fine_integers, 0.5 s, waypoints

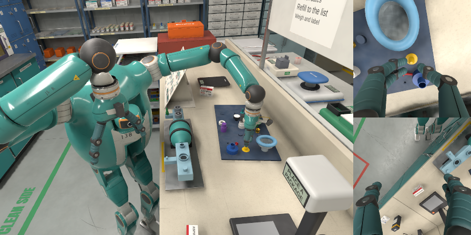R 384 -214 325, 0 0 -100, 0 100 0, 126, tips 0 -75 146, 12 74 147, -12 74 147. L 521 319 61, -1 0 -100, 31 -95 -1, 20, tips 0 19 145, 12 -18 146, -12 -18 146. Base. Camera 812 -444 694, -57 61 -54, 75 66 -5
38387,-21388,32473,-11,-31386,18,12610,0,-7489,14558,1151,7363,14674,-1152,7364,14674,52112,31865,6051,-30989,-4892,87,1984,0,1917,14537,1152,-1783,14619,-1152,-1772,14620,0,0,0

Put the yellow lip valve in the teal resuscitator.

38365,-21380,32511,-11,-31388,17,12610,0,-7487,14560,1151,7360,14675,-1152,7360,14675,52083,31803,3156,-30993,-4896,89,324,0,927,14541,1151,-1036,14623,-1151,-1026,14624,-25,9,-1
